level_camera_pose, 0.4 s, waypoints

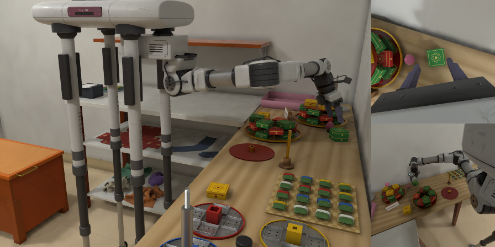R 620 380 1309, 42 91 5, 12 0 -99, 67. Base. Camera 479, 0 30 95, 100 -1 0
R655595577542591505512500401067 B500500500

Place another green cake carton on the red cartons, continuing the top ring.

R660601576546589502505500400067
